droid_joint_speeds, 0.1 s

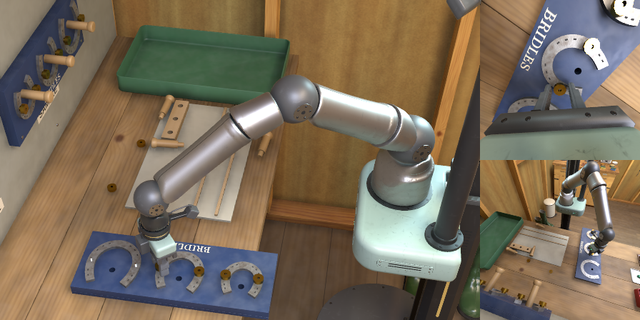R joints -33 50 0 75 0 55 -8, 574 339 53, 0 0 -100, -64 77 0, 33. Torso joints 522. Base. Camera 193 1322 1373, 14 -71 -69, -98 -19 0

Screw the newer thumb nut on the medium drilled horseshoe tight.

[0.28, 0.00, 0.49, 0.03, -0.46, -0.01, -1.81, 0.70, 0.000, 0.000, 0.000, 0.00]
